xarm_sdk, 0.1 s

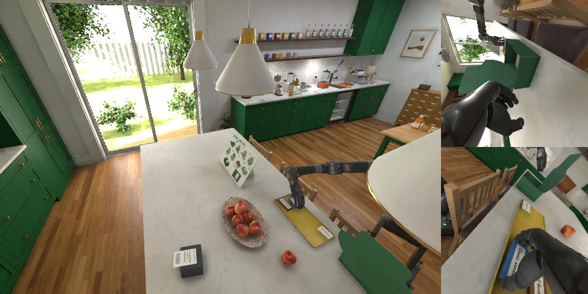R 411 -581 19, 0 0 -100, 38 92 0, 85, tips 15 -2 124, 21 98 125, 4 98 125, -13 98 122, -28 94 107. L 627 135 124, 69 -21 -69, 30 95 0, 31, tips 15 -24 125, 21 -70 126, 4 -70 125, -13 -70 122, -27 -72 109. Base. Camera 1397 -211 1042, -53 -66 -53, -77 63 -1
right.set_servo_cartesian([410.9, -580.5, 18.6, 179.9, 0.0, 157.6])
right.set_gripper_position(750)
right.move_thumb(15.3, -1.7, 124.3)
right.move_index(21.1, 97.6, 125.0)
right.move_middle(3.7, 98.4, 125.0)
right.move_ring(-12.9, 98.4, 121.9)
right.move_little(-27.9, 94.5, 107.2)
left.set_servo_cartesian([626.7, 134.5, 124.0, 179.6, 46.4, 162.3])
left.set_gripper_position(274)
left.move_thumb(14.9, -23.9, 124.7)
left.move_index(20.7, -69.7, 125.8)
left.move_middle(4.0, -70.0, 125.2)
left.move_ring(-13.0, -70.3, 121.7)
left.move_little(-27.2, -72.0, 108.9)
base.move(0.0, 0.0, 0.0)

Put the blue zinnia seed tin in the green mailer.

right.set_servo_cartesian([411.7, -580.5, 44.9, 179.9, 0.0, 157.6])
right.set_gripper_position(622)
right.move_thumb(15.4, 21.4, 124.5)
right.move_index(20.8, 83.3, 126.3)
right.move_middle(4.7, 92.4, 126.0)
right.move_ring(-11.9, 96.4, 121.9)
right.move_little(-27.9, 94.5, 107.1)
left.set_servo_cartesian([626.8, 134.6, 123.9, 179.6, 46.4, 162.3])
left.move_thumb(15.1, -23.9, 124.8)
left.move_middle(4.0, -69.8, 125.2)
left.move_ring(-12.9, -69.9, 121.7)
left.move_little(-27.1, -71.6, 108.9)
base.move(-0.1, -0.1, 0.0)
